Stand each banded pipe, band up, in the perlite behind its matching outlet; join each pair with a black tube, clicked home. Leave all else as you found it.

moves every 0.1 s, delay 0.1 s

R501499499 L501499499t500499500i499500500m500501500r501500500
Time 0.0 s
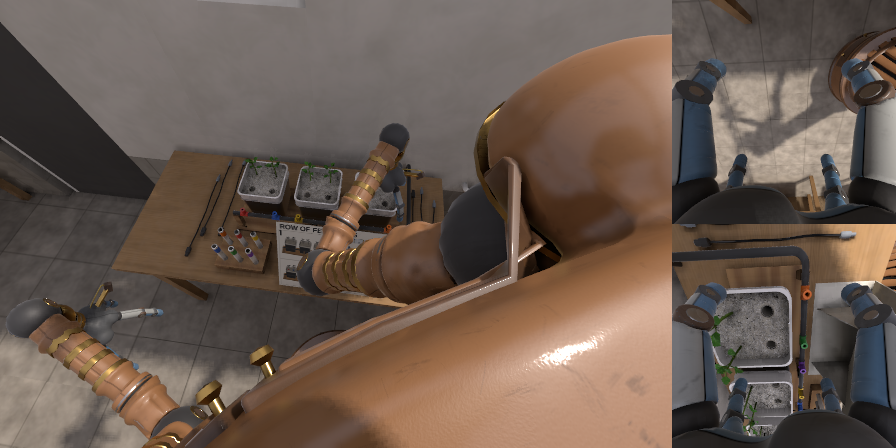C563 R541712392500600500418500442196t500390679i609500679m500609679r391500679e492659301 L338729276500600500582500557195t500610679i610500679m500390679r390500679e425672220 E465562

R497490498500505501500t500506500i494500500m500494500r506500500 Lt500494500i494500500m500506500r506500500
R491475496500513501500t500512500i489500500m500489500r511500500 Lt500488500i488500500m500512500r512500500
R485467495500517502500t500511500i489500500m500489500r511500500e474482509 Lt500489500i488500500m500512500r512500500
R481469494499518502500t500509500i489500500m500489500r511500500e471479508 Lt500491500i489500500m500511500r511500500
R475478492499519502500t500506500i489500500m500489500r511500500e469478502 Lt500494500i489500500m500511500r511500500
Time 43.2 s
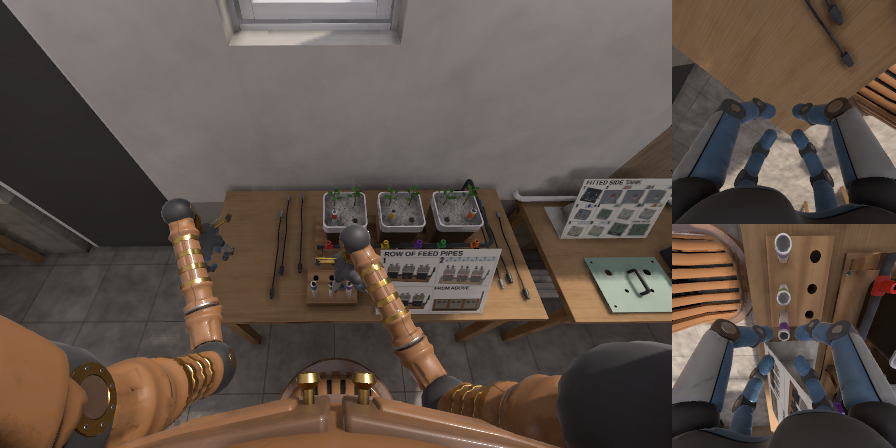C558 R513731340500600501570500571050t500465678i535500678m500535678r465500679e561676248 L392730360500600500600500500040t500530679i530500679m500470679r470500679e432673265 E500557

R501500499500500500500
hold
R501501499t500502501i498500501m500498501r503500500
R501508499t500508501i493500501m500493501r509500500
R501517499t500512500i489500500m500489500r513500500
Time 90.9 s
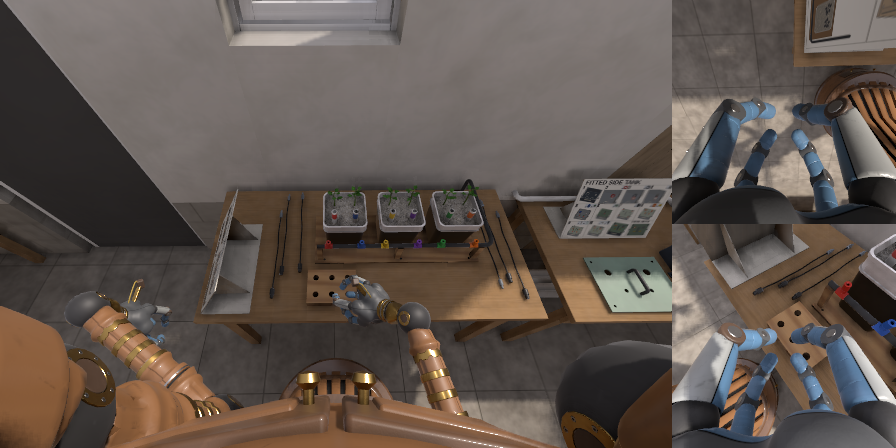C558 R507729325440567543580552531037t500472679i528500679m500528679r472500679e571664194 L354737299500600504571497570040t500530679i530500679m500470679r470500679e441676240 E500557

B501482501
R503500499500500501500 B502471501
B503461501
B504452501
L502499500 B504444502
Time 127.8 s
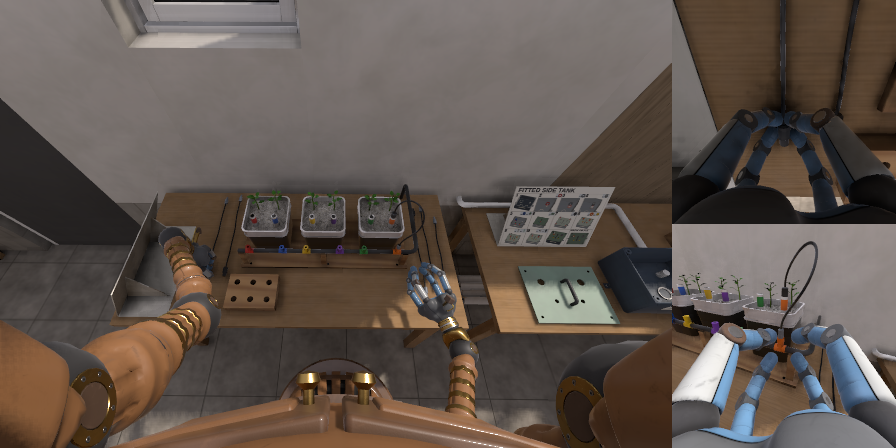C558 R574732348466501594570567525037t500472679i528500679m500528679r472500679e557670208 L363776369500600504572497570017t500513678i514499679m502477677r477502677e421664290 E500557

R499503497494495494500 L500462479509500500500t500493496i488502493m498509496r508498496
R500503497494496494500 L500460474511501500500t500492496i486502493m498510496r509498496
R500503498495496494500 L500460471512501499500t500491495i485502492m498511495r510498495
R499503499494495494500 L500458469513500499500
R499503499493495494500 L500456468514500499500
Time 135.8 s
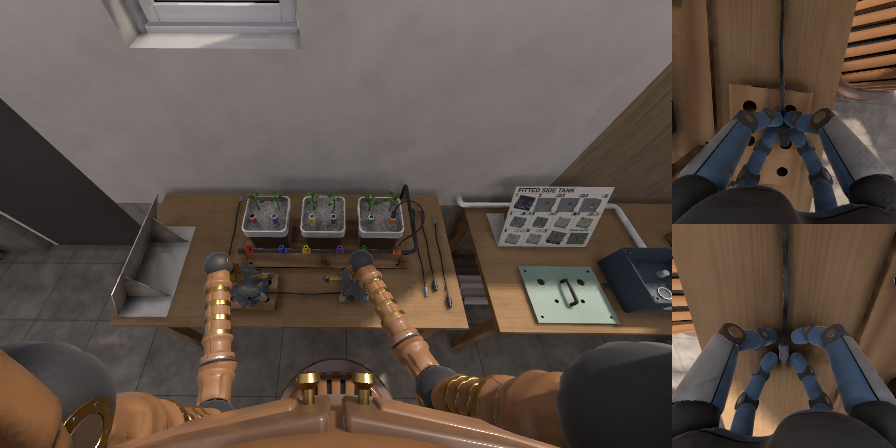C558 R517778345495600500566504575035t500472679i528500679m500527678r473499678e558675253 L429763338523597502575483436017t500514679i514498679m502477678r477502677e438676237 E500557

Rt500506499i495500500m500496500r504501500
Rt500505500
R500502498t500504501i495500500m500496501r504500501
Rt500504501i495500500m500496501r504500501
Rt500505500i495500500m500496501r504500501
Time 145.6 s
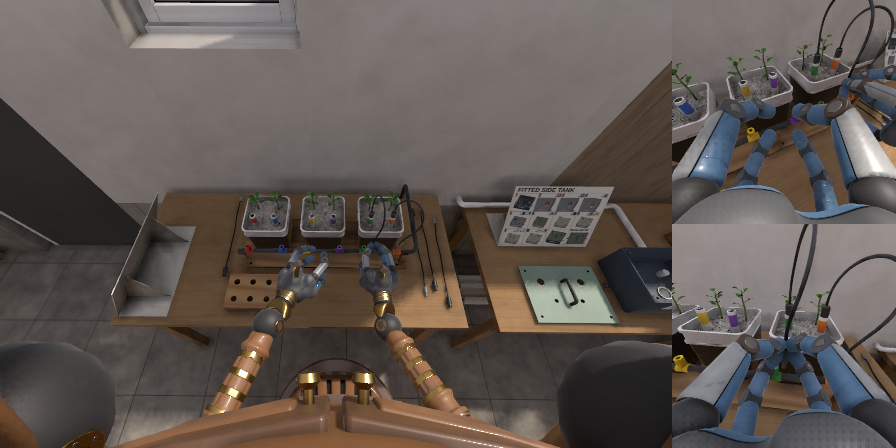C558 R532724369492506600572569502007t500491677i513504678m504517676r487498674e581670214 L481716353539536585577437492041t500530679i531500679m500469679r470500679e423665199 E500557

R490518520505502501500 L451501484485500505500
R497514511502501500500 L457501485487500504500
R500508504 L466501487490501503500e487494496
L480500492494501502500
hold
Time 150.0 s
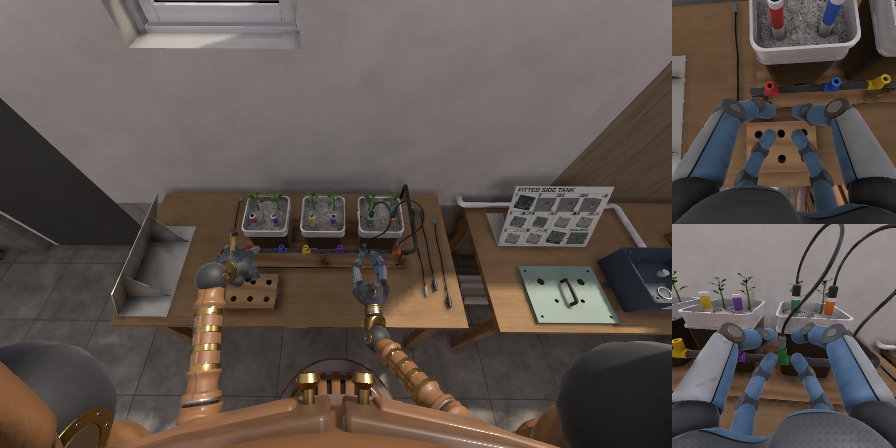C558 R530736361494498600573568506038t500472679i528500679m499529679r471500679e579672223 L417732360500584555574463556041t500530679i531500679m500469679r470500679e434673219 E500557

R513490472 L457514516484499495500
R509493481 L460517514484501495500
R505497490 L462520514485502495500
R502499496 L464525513486502495500
R501500498 L469533511487501496500e497488567
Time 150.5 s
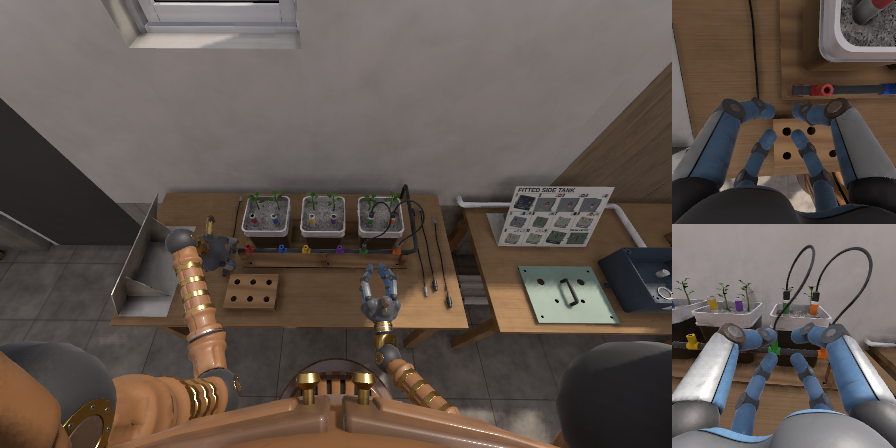C558 R535732348494498600573568506037t500472679i528500679m499529679r472500679e587668212 L394743368508596528571474566041t500530679i531500679m500469679r470500679e436675256 E500557

L475539509488499497500
R500499499 L484540506489498499500
L489536503490498501500
L496523501494498502500
L499510499497498502500
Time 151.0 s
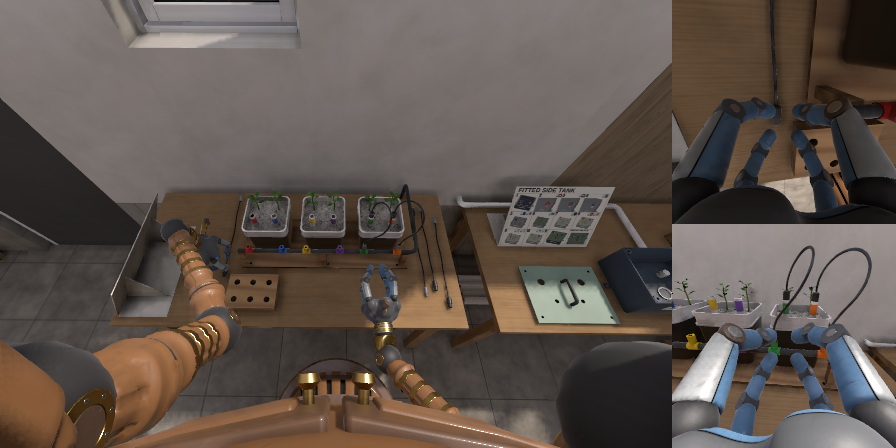C558 R536732347494497600573568506037t500472679i528500679m499529679r472500679e588668211 L383763371515599507569484571041t500530679i531500679m500469679r470500679e432667285 E500557

hold
hold
hold
hold
L499507502500501500500
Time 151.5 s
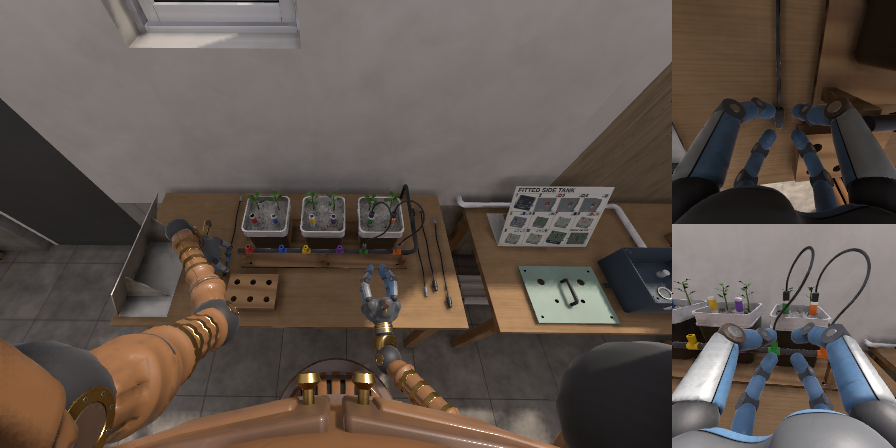C558 R536732347494497600573568506037t500472679i528500679m499529679r472500679e588668212 L382766371514599504568487572041t500530679i531500679m500469679r470500679e431666288 E500557

L498515503500502500500
L498517502
L500516501
L500515500
L500514499
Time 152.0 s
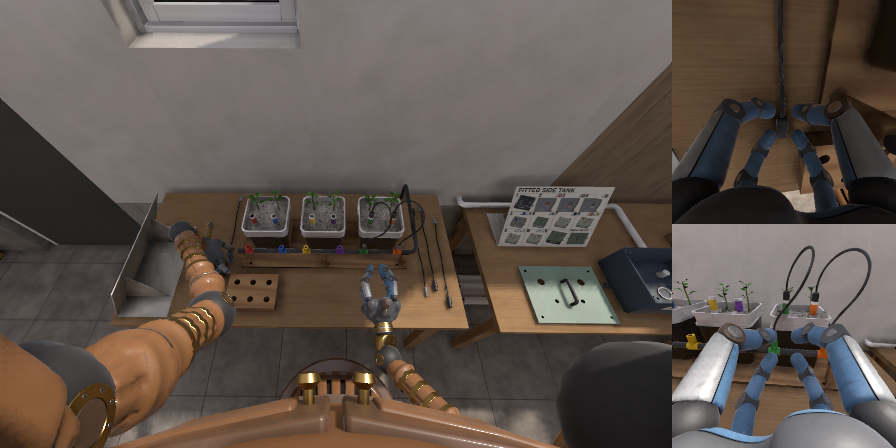C558 R536732347494497600573568506037t500472679i528500679m499529679r472500679e588668212 L381773373514599504569487571041t500530679i531500679m500469679r470500679e428664292 E500557

L501510499r499500500
L502506498
L502505497r497500501
Lr496500501
Li500499500r495500501
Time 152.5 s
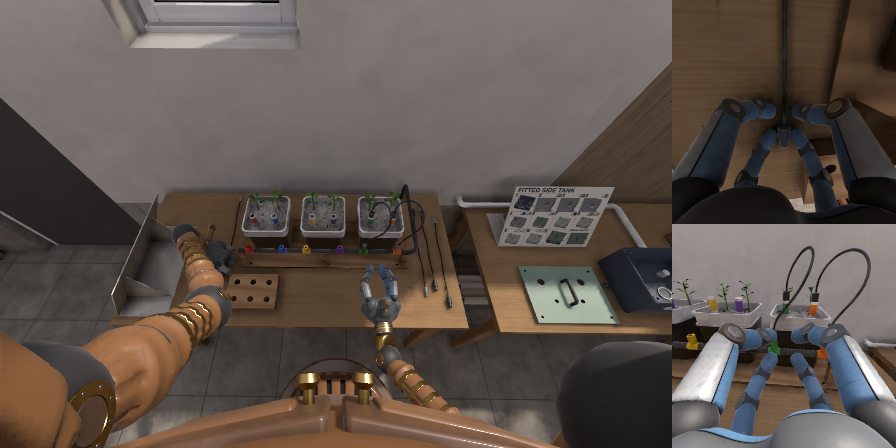C558 R536732348494497600573568506037t500472679i528500679m499529679r472500679e587668212 L381777373514599504569488571039t500530679i530501679m499471678r473500678e426663295 E500557

hold
Lm501497502r494500502
Lm502497502
Lr494499502
Li500498501m502496503r494499502
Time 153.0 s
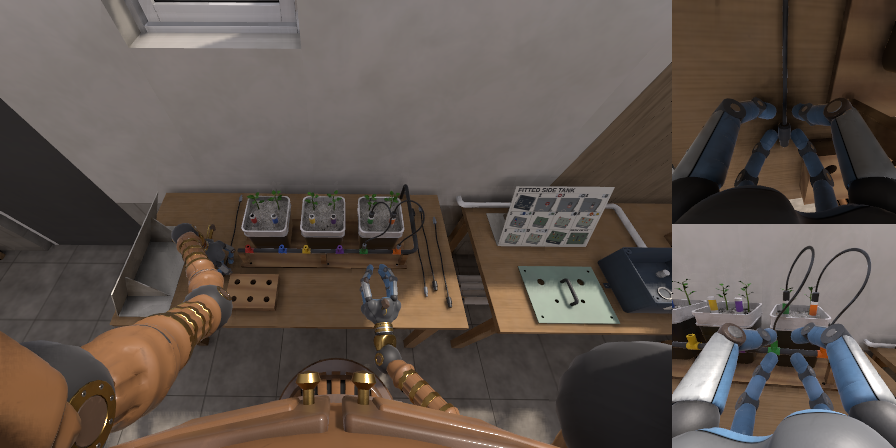C558 R536732348494497600573568506037t500472679i528500679m499529679r472500679e587668212 L381777373513599503569488571039t500530679i530501678m499471678r471500678e426663295 E500557

hold
hold
Lm503495503
hold
Li501499500
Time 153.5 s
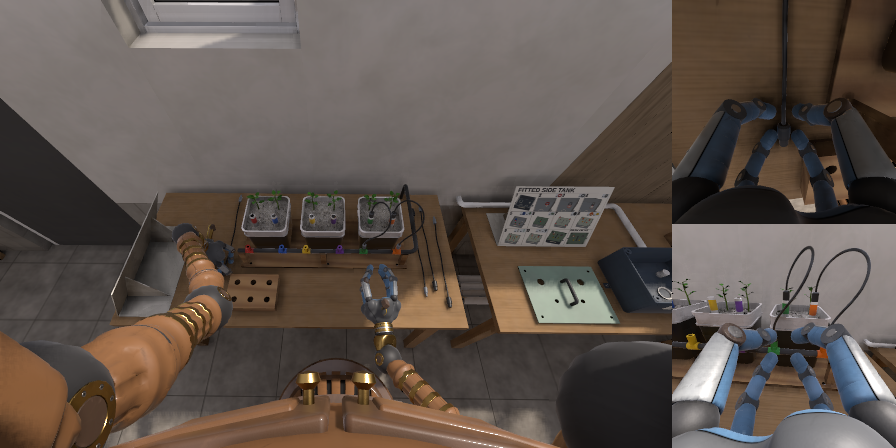C558 R536732348494497600573568506037t500472679i528500679m499529679r472500679e587668212 L381777373513599504569488571039t500530679i529500679m499471678r470499679e427663295 E500557

Lm503494503r495501501
Lt500498500i499499500m503498502r499501501
Lt500495500i495500500m501503501r505501500
Lt500495500
Lt500495500i495500500m500504501r507500499
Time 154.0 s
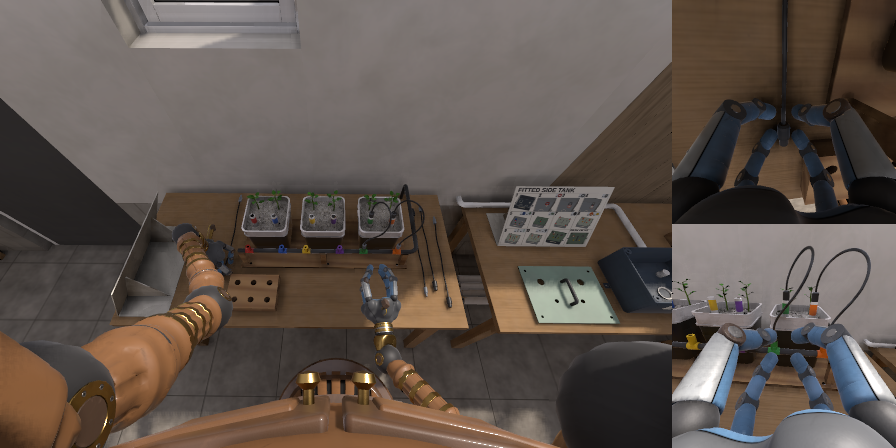C558 R536732348494497600573568506037t500472679i528500679m499529679r472500679e587668212 L381777373513599503569488571036t500528679i528500679m500472678r469500680e427663295 E500557

Lt500495500i496500500m500503501r506500499
Lt500495500i496500500m500498501r501499499
Lt500495500i496500500
Lt500495500i496500500
Lt500495500i496500501
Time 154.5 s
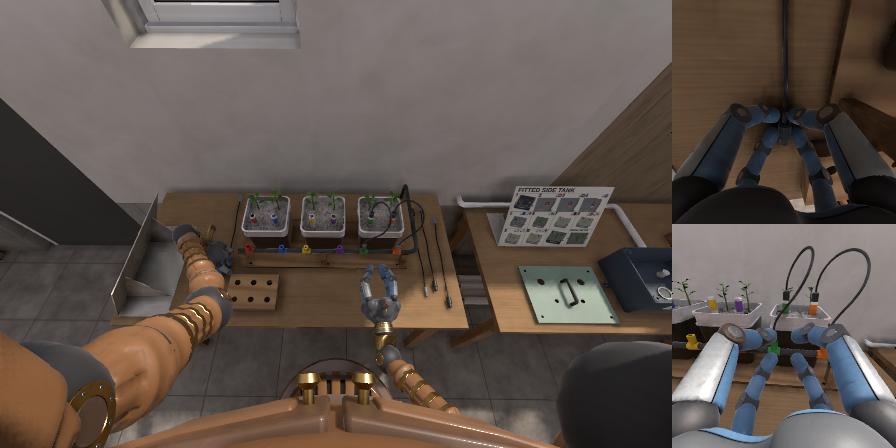C558 R536732348494497600573568506037t500472679i528500679m499529679r472500679e587668212 L381777373513599504569488571024t500520679i521500678m500476677r473501679e427663294 E500557

Lt500494500i496500501
Lt500494500i496500501m500497502
L502504498t500493499i495500500
Lt500492499i494501500
Lt500497498i498501499
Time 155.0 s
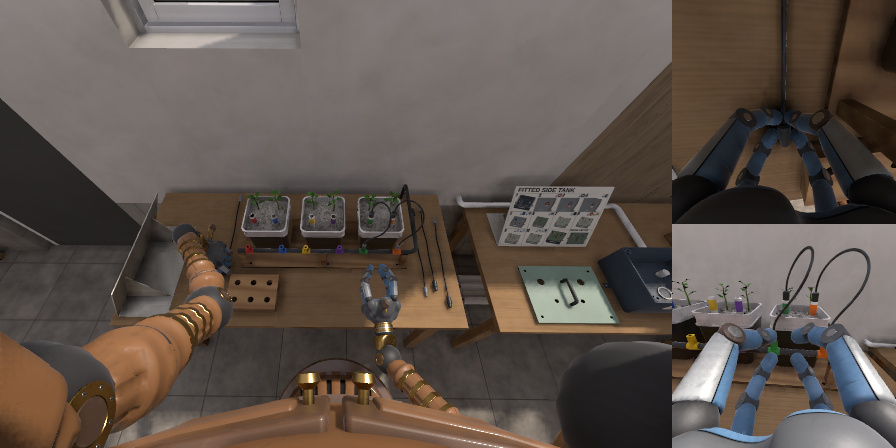C558 R536732348494497600573568506037t500472679i528500679m499529679r472500679e587668212 L381777374513599504569488571020t500514680i516499679m499474678r473500679e427663294 E500557

Lt500493496i493502496m501505498r507500497
Lt500489494i487502493m501511496r513500495
L502504496t500486493i484502491m501514494r516500493
R502501499498498498500 L502493495501500499500i484502492r514499494
R505503498495495495500 L502479492502500500500
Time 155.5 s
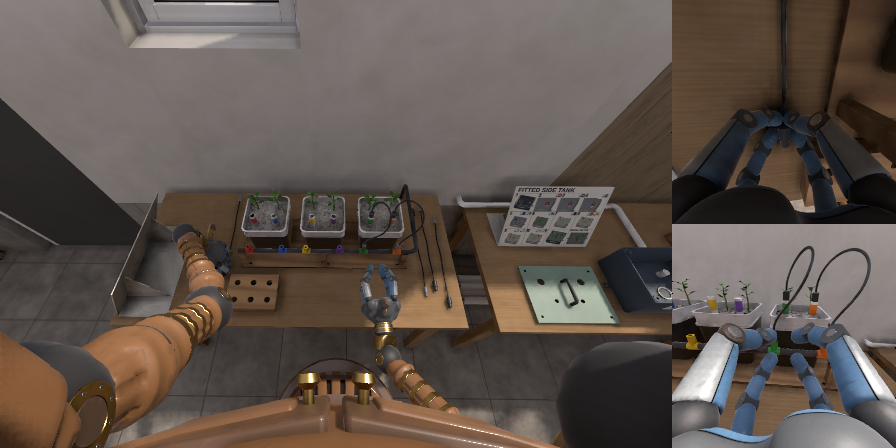C558 R536732348494497600573568506037t500472679i528500679m499529679r472500679e587668212 L381777373513599504569488571016t500512680i515498679m500476678r477502678e427663294 E500557

R507503496494494494500 L501467488505500501500
R507502496494494494500 L501463480508500501500
R507503497494494494500 L501462474510499501500
R505504497494494495500 L500461471512499500500
R506504498494495494500 L500460469513499500500
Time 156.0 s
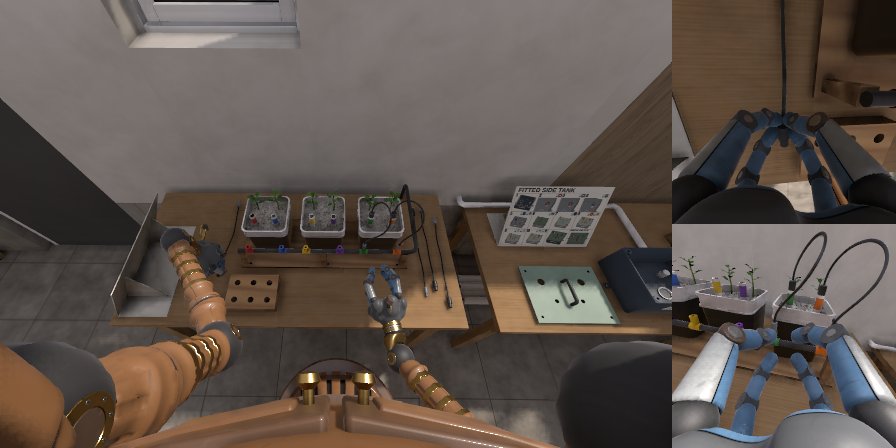C558 R538734347484509598579561507037t500472679i528500679m499529679r472500679e593665207 L381761366511598515569482570014t500511680i514497679m502477677r481503676e434672272 E500557

R506504498493494494500 L500458467514500501500
R506504498493494494500 L501457466514500501500
R506504497493493494500 L502456465515499501500
R507504498493493493500 L502456465515499501500
R507504497493494493500 L501456465515500501500
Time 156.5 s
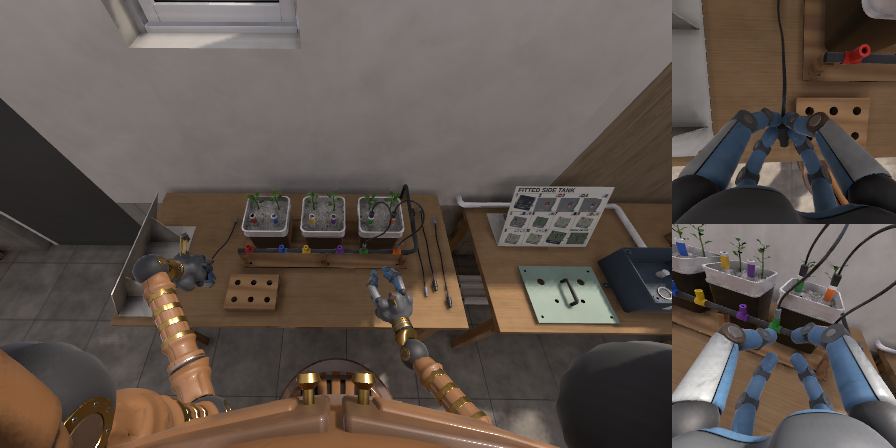C558 R541737346475523594585552509037t500472679i528500679m500529679r472500679e598662204 L381738349507592540569467565014t500510680i514497679m502477677r481503676e434675235 E500557

R506503498493494494500 L501455466515500501500
R506504498493494494500 L501455466516500501500
R506504498493494493500 L502456467516500500500
R507504498493494493500 L502456468515501500500e511479449
R506504499492493494500 L504455472513503501500e509480457
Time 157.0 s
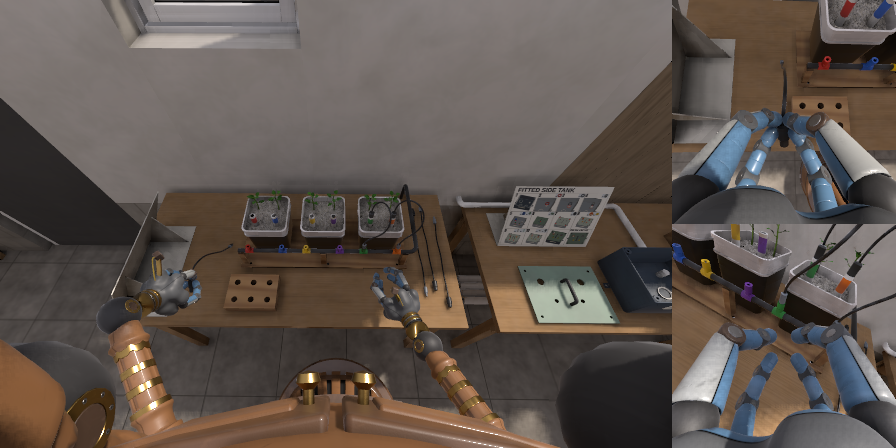C558 R544740345469538587590542513037t500472679i528500679m500529679r472500679e597660200 L382714332503578563570453554014t500510680i514497679m502477677r481503676e438668203 E500557

R506504499492493494500 L509454481510506500500e504485470
R506504499493494494500 L517455491507510499500e498491483
R506504499493494493500 L528461499505513499500e492495491
R505504500493494493500 L537469503503515498500
R505505500493494494500 L545480504502516498500
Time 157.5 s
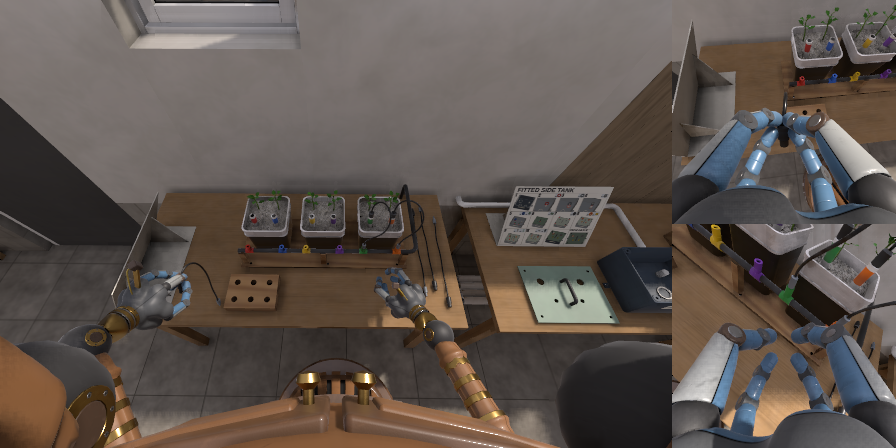C558 R547743344464554577592533520037t500472679i528500679m500529679r472500679e595661199 L389690324512567574576446536014t500510679i514497679m502477677r481503676e439661188 E500557

R506504499493494494500 L551489505502516499500
R506504498492493493500 L554496505502516499500
R506505499492493493500 L554499505502516498500
R506504499493494494500 L554501505502516498500e489497497
R505504499493494494500 L554501505502516499500e488498499
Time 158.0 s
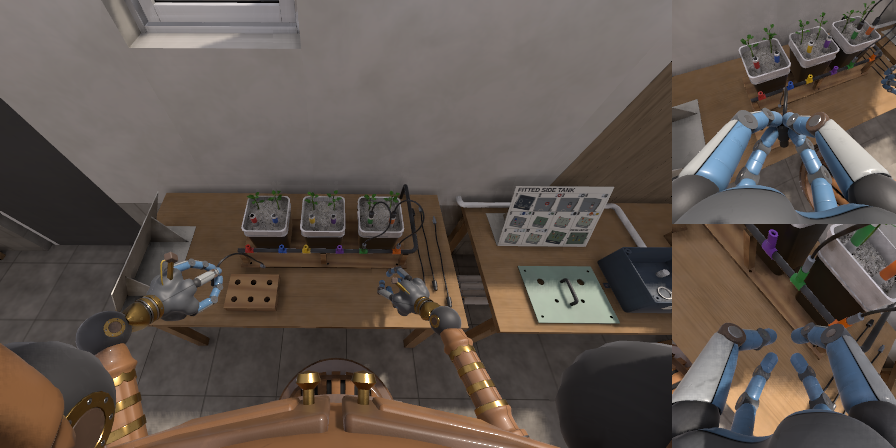C558 R550746343463568564593525527037t500472679i528500679m500529679r472500679e594662202 L417685327534564569582444512014t500510679i514497679m502477677r481503676e436659185 E500557

R504504499493494493500 L553501504502516499500e489501503
R505504499493494493500 L553501504502516498500e489504507
R505504499493494493500 L554501505502515498500
R505505499492494493500 L554502505502515499500
R505505499492494494500 L553502505502515499500
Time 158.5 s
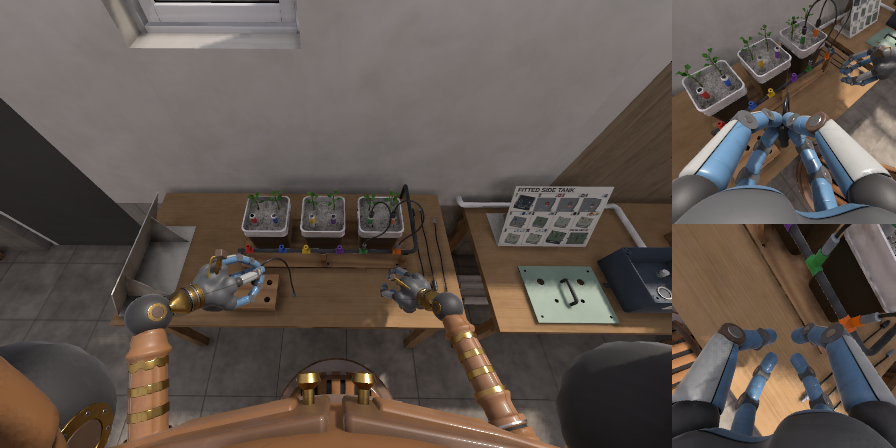C558 R553749342466579551592517535037t500472679i528500679m500529679r472500679e595664208 L447686329554561558581442486013t500510679i514497679m502477677r481503676e430660187 E500557

R505504499493493494500 L553501505501515499500
R505504499493493493500 L553501504501515499500
R505505499493494493500 L554501504502515499500
R505504499493494493500 L553502504502515499500e495512529
R504504498492494493500 L550504504501515499500e496512532
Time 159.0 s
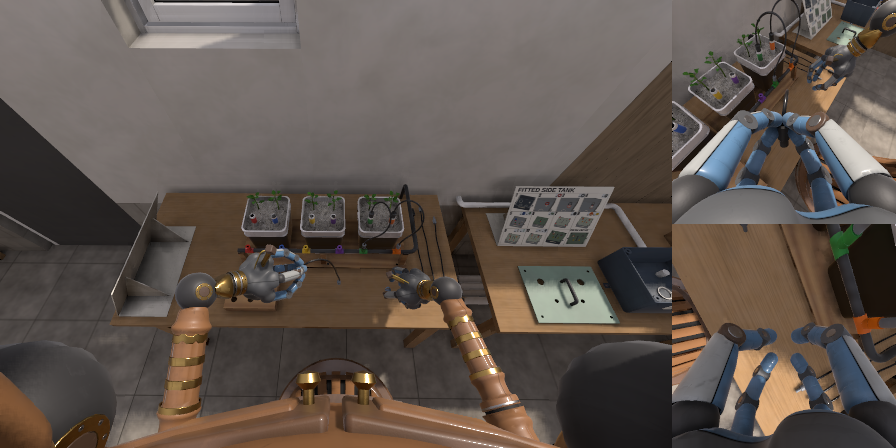C558 R556752341471589535589511545037t500472679i528500679m500529679r472500679e594667216 L477687331568559543573442463013t500510679i514497679m502477677r481503676e427665199 E500557

R504504499492494493500 L542508504501513500500
R504504499493494493500 L529516503500511502500
R505504498493494493500 L508529502499508504500
R504504497493494493500 L491538502498506506500
R504504498493494493500 L479543502498504508500
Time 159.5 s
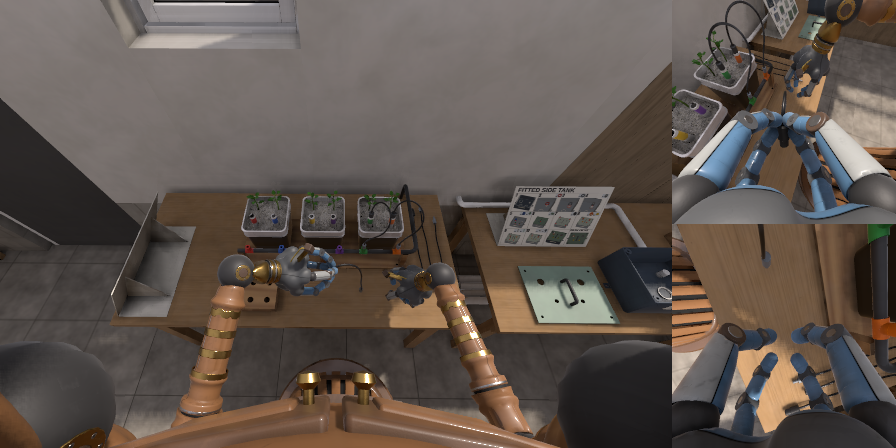C558 R559755339479596520584507554037t500472679i528500679m500529679r472500679e590670224 L496695333575561527564444447013t500510679i513497679m502477677r481503676e426671212 E500557

R504505498493493493500 L472543502497504509500
R504505499493494493500 L466540502497504509500
R503504499493494494500 L462537503497503510500
R503503499494495495500 L460535503497503511500
R502503499496497496500 L459533503497503512500
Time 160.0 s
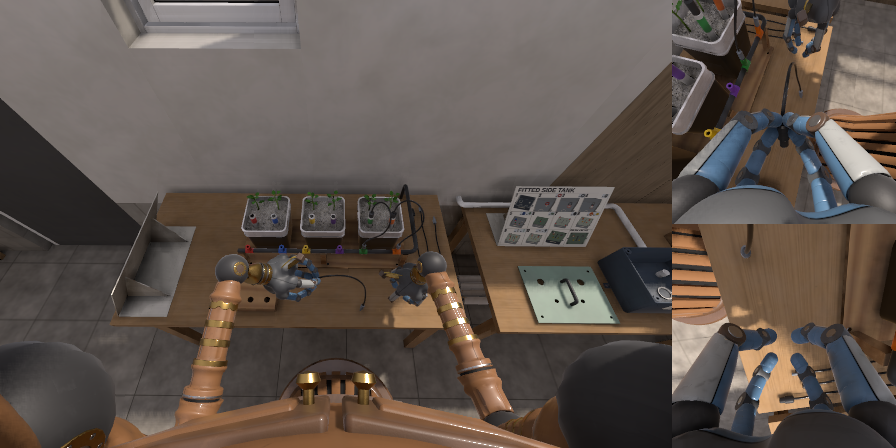C558 R562758339490599505578505563037t500472679i528500679m500529679r472500679e585673233 L480718334566573518568452444013t500510679i513496679m502477677r481503676e427672217 E500557

R498502499498498497500 L458533503497503512500
R490502499 L458532503498503512500
R476506501 L457530503498503512500
R464510502 L455528503498503512500e499503515
R455512503 L454526504498503513500
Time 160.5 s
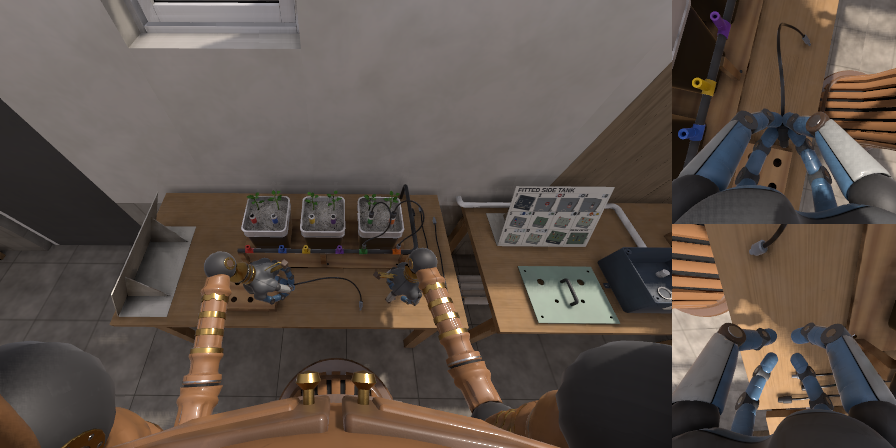C558 R558760339494600501576504565037t500472679i528500679m500529679r472500679e581674237 L457737336551585511573464442013t500510679i513496679m502477677r481503676e428674225 E500557

R455512503 L454525504498503513500
R463509502 L455525504498503513500
R476506500 L460527502498503512500
R489502500 L473530501499503511500
L486529501499502510500
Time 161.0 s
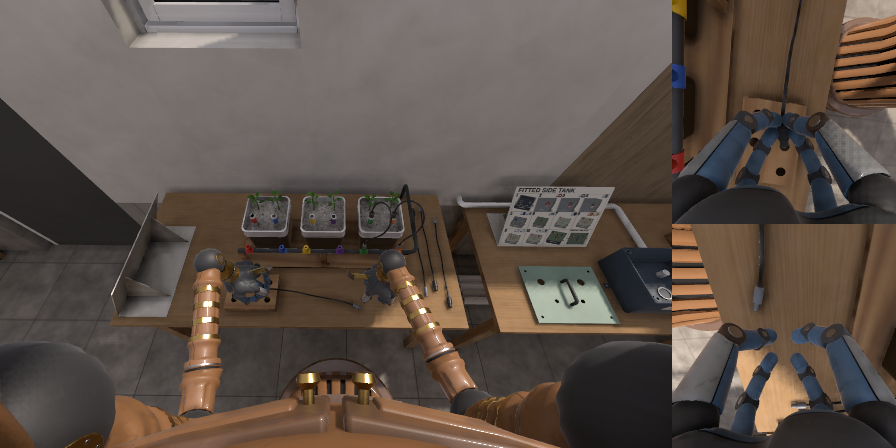C558 R538766340494600501576504565037t500472679i528500679m500529679r472500679e574675242 L432752338533594504575477438013t500510679i513496679m502477677r481503676e430675233 E500557

L497522501500501508500
L502514500500501505500
hold
Lt500492495i489504494m498508497r504497498
L501499499t500492496
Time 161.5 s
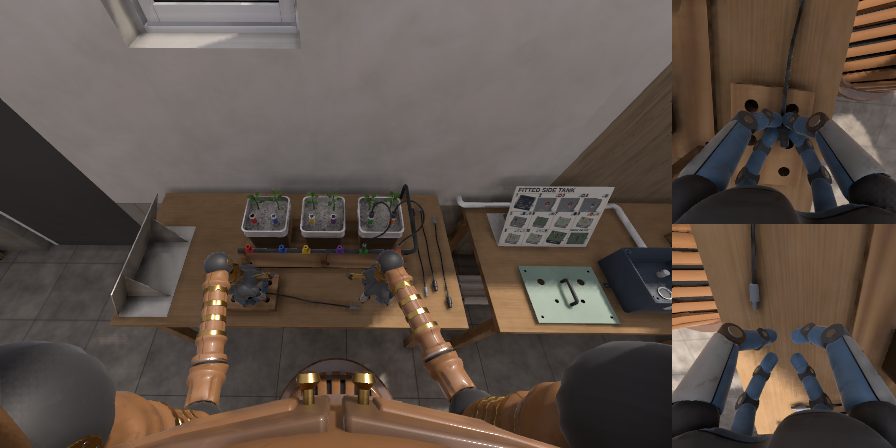C558 R537766340494600501576504565037t500472679i528500679m500529679r472500679e574675242 L428763338523597502575484436013t500510679i514496679m502477677r481503676e431675236 E500557

Lt500492495
Lt500492496
R500500499 Lt500492495m498509496r505498498
Lt500492496m498508496
Lt500492495m498509496
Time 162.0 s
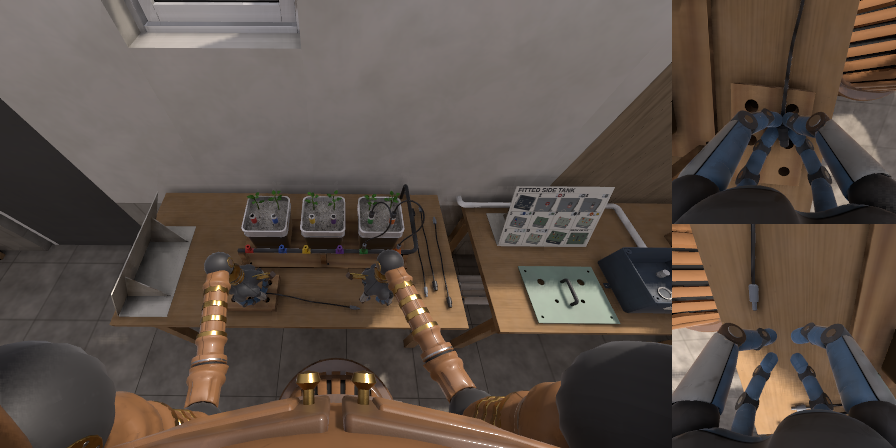C558 R537766340494600501576504565037t500472679i528500679m500529679r472500679e574675242 L429763338523597502576484436014t500510679i514497679m502477678r480502677e431675235 E500557

Lt500492496
Lm498508496
Lm498509496
Lm498508496
hold
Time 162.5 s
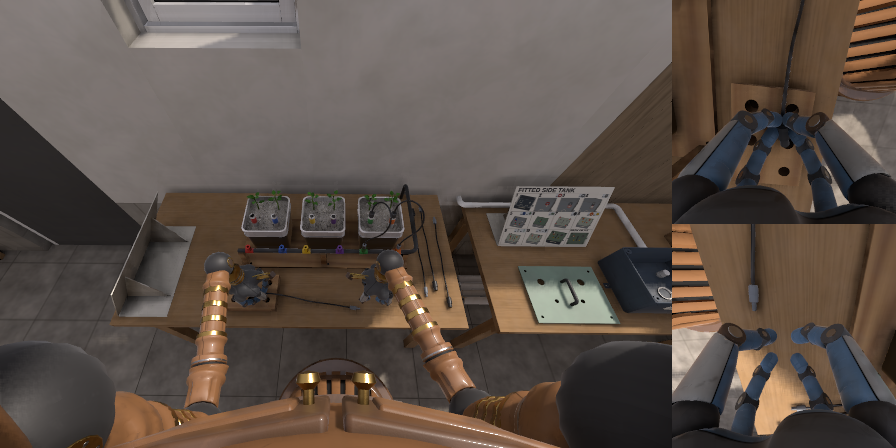C558 R537766340494600501576504565037t500472679i528500679m500529679r472500679e574675242 L429763338523597502576484436014t500510680i514496679m501477678r480503677e431675235 E500557

hold
hold
hold
hold
hold
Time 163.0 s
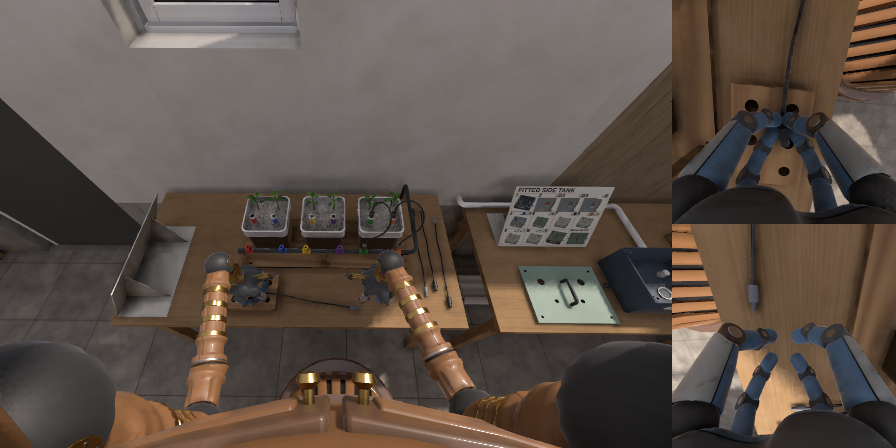C558 R537766340494600501576504565037t500472679i528500679m500529679r472500679e574675242 L429763338523597502576484436014t500510680i514496679m501477678r480503677e431675235 E500557

R485502491500501500500
R470505484499503500500e502500501
R464505481499503500500
R465506481500503500500
R471507484
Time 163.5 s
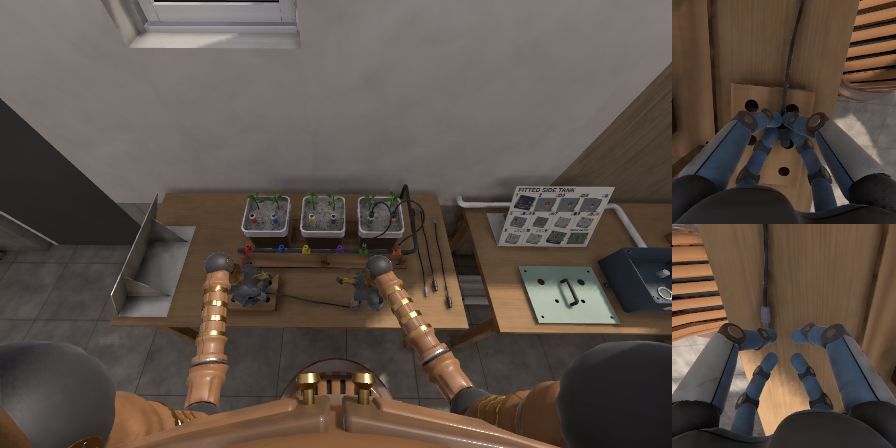C558 R526768335494600500578504563037t500472679i528500679m500529679r472500679e574675242 L429763338523597502576484436014t500510680i514497679m501477678r480503677e431675235 E500557

R477508488500502501500
R486510492 Lt500493496i491503496m499506498r503497499
R494513496 Lt500492496i489503495m499507497r504497498
R499514499 Lt500493496i491503496m499506498r503497499
R501514499500500500500 Li492503496m499505498r502498499
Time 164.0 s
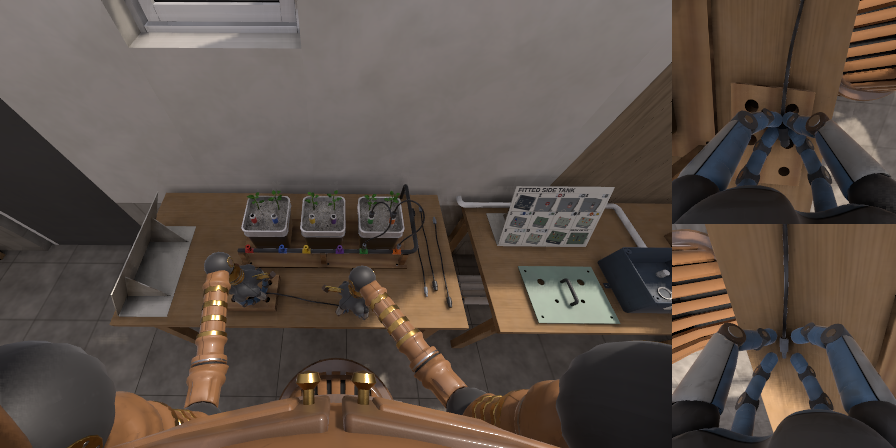C558 R516773329494600501580504560037t500472679i528500679m500529679r472500679e572675243 L429763338523597502576484436014t500510680i514497679m501476678r480502677e431675235 E500557

R501510499
R501506499
Rm501499500
hold
hold
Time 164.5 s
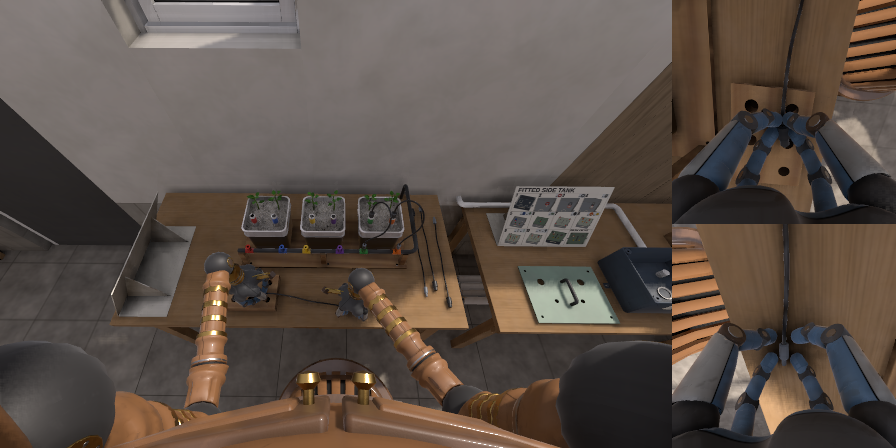C558 R516778330494600501580504560037t500472679i528500679m500528678r473500679e571676244 L429763338523597502576484436015t500510680i514497679m501476678r479502677e431675236 E500557

hold
Rm500500501r499500501
hold
Rr498500501
R500503499
Rm501501501
hold
hold
hold
hold
hold
Rm502502501
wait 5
Rm503502502r498501501
hold
hold
hold
hold
Rm503503501
hold
Rr498501502
Rm504503502
hold
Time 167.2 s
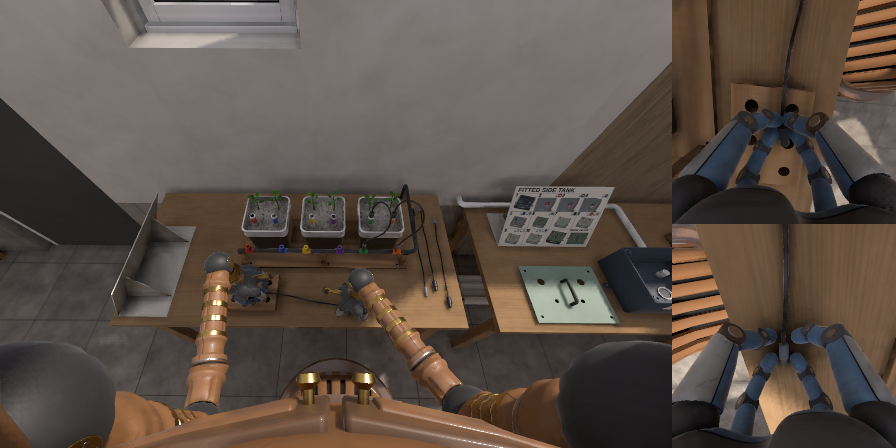C558 R516777330495600501580504560036t500472679i528500679m500528679r473500679e571676244 L429763338523597502576484436014t500510680i514496679m502476678r479502677e431675236 E500557

Rr497500502
hold
hold
Rr496500501
hold
hold
Rm503504501
hold
Rm503504502r497500502
hold
hold
Rr496499502 Lt500494497
Rm503504502
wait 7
Rr496498502
Rm503505502
hold
hold
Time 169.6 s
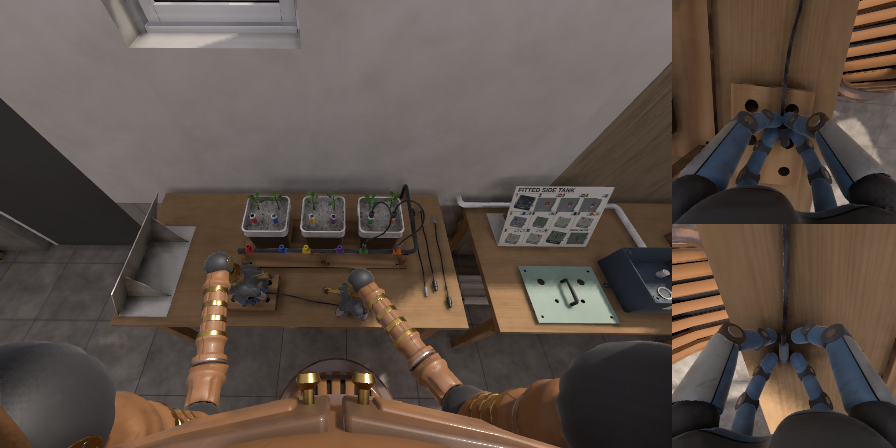C558 R516777330495600501580504560036t500472679i528500679m500528679r472500679e570676244 L429763338523597502576484436014t500510680i513496679m502476678r479502677e431675236 E500557

hold
hold
Rr495498502
Rm502505502
hold
hold
hold
hold
hold
hold
hold
hold
hold
hold
Rm502505503r496497502
hold
hold
hold
Rm502506502
hold
hold
hold
hold
hold
Rm502506503
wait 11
Rm502507503
hold
hold
hold
hold
hold
hold
Rm501507502
hold
hold
hold
Rm501506503
Rm501505503
hold
hold
hold
hold
hold
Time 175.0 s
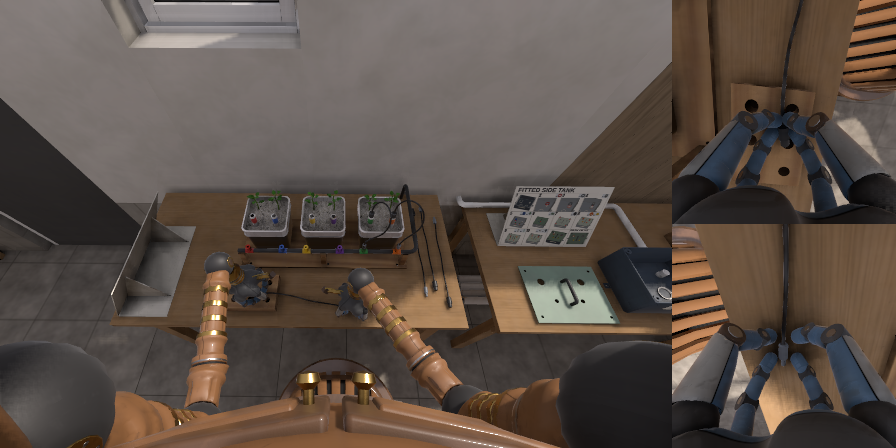C558 R516777330495600501580504560037t500472679i528500679m500528679r472500679e570676244 L429763338523597502576484436014t500510680i513496679m502476678r479502677e431675236 E500557

Rm501505502
Rt500505500i496500500m500497501r504499501
Rm500495500r505500500
Rt500505500i495500500m500495500r506500500
Rt500505500i495500500m499494499r506501499
Rt500505500i495500500m499495500r505500500
Rt500505500i495500500m500496500r505500500
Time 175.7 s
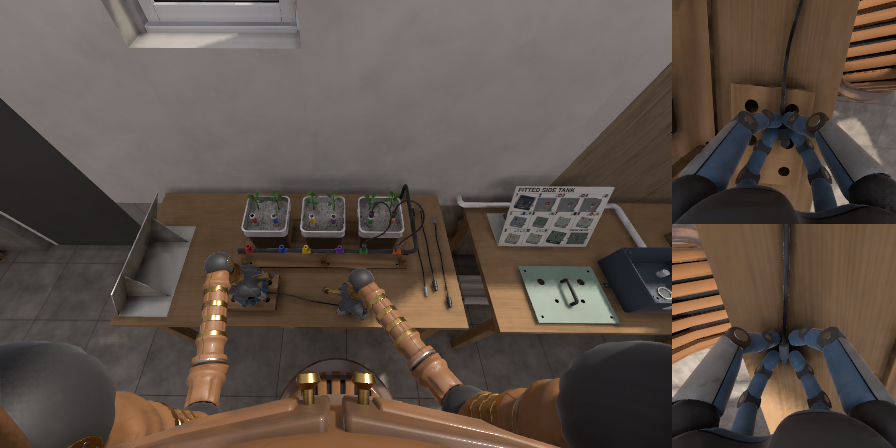C558 R516778330495600501580504560024t500479679i523500679m500523679r478500679e570676244 L429763338523597502576484436014t500510680i513496679m502476678r479502677e431675236 E500557

Rt500506500i495500500m500501500r499500500
Rt500506500i495500500
Rt500501500i495500500 Li493504497
Rt500504498i496500498m500497499r503500499
Rt500514491i481500488m500481490r519500490
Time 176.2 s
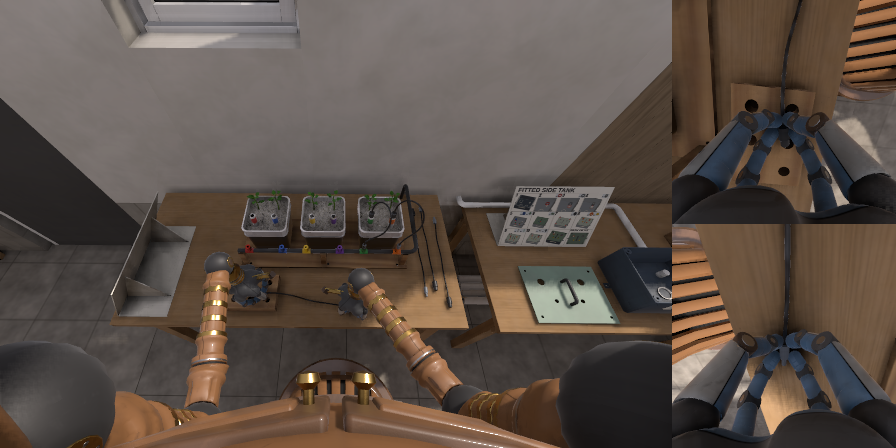C558 R516778330494600501580504560019t500484680i517500680m500523678r478500678e571676244 L429763338523597502576484436014t500511680i513496679m502476678r479502677e431675236 E500557

Rt500525484i468500476m500467479r533500479
R500497499t500528480i462499470m499462473r537501473 L502495499
R499485499500500501500t500525482i464498472m497467476r530503477 L506483500501499499500
R498476501502502503500t500522485i467498476m496472481r527503481 L512474501502497497500
R500474502504505506500t500518488i473498481m496477485r521503485 L519473503505494495500t500493496i492504496m498506497r504498498
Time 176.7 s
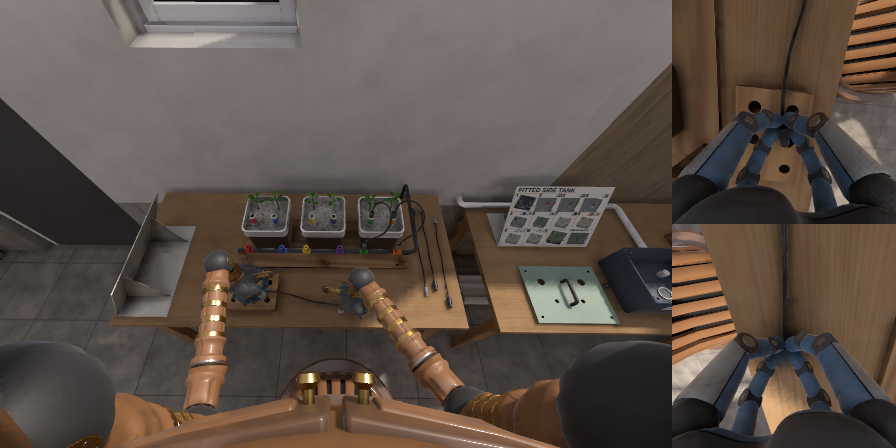C558 R515774329493600501580505560007t500489677i513502677m504515675r487497674e571675243 L431758338524597504576484437014t500511680i513496679m502476678r479502677e431675234 E500557

R504475503506507508500t500521486i469498478m496474483r525503483 L525474507507492492500t500492496i491504496m498507497r505498498
R507477504508509510500t500524483i466498474m496471479r528503479e528495483 L529476510508489490500t500491495i490504494m498509496r506498497
R508478505509510511500t500525482i464498472m496469477r530503477e530493481 L532477512509487489500t500490494i488504493m498510495r507498496
R508479505510511511500 L532477511510487489500t500489494i487504493m498511495r509497496
R508478504510511511500 L532476511511486489500i486504492m498512494r510497495e494495478
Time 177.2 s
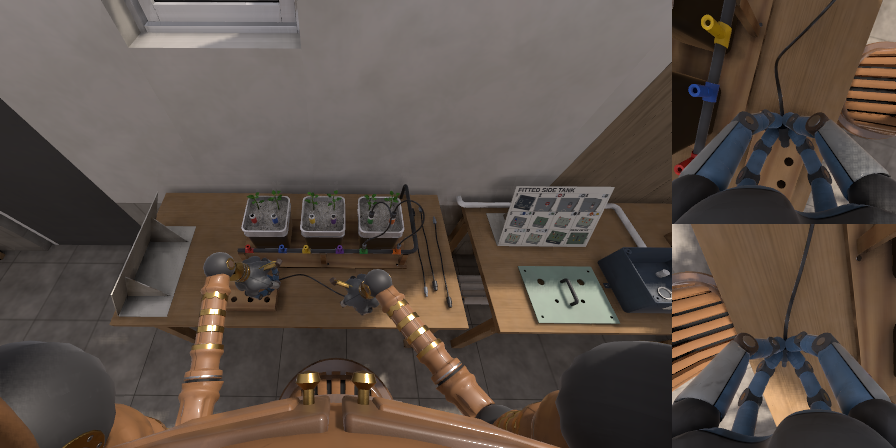C558 R517761333478596516587511548006t500489677i514502677m504515675r488497674e584673235 L445744344536591522584479450013t500510680i512496679m502477678r480503677e429674226 E500557

R507478504510512511500 L532477511511486490500e494495478
R507478504511512511500 L532477511511487490500
R507479505511512510500 L532477512512487490500
R508480505510512510500 L532477511512487490500
R507480504510512511500 L532477511513488489500
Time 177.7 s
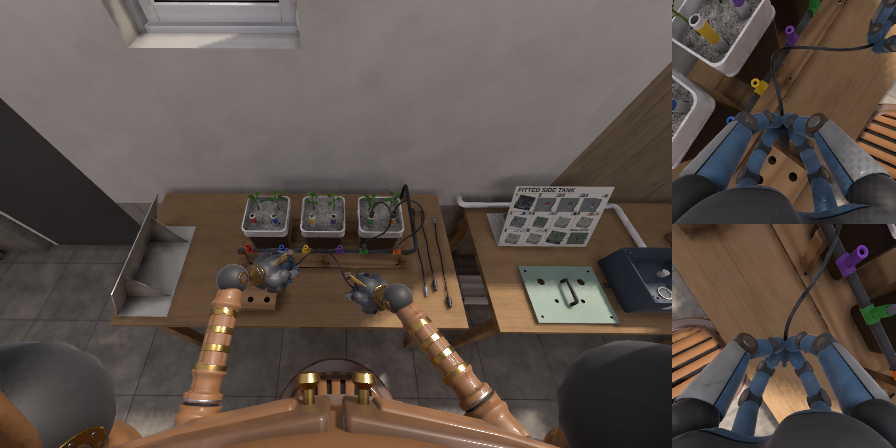C558 R520749337467585540593522530006t500489677i514502677m504515675r488497674e594668222 L463731352542577549590472468012t500509680i512496679m502478678r481503677e427671215 E500557

R507479504511512511500 L531478513513489489500
R507480505511512511500e505491476 L528478515513489489500
R508481506510511511500 L525478518514490489500
R509482507510510511500 L522479522514491488500
R509483509510509511500 L520479524514491488500
